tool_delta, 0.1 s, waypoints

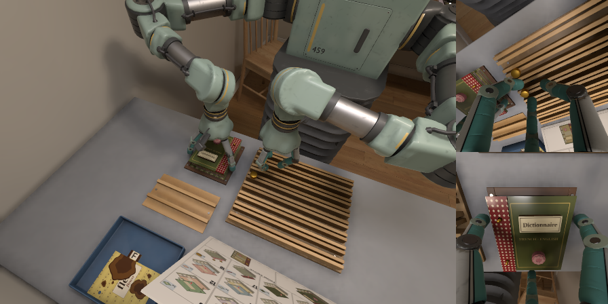R -24 550 409, 0 100 0, -59 0 81, 142, tips 0 -82 146, 71 41 146, -71 41 147. L 131 498 331, 0 100 0, 93 0 -36, 32, tips 0 24 147, 21 -12 146, -20 -12 147. Base. Camera 588, 2 81 59, 100 -2 0

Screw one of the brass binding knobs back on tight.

R500500488500500499500t500500500i499499500m500500500 L520484516500500500501t500500499i501500501m500500500 B500500500
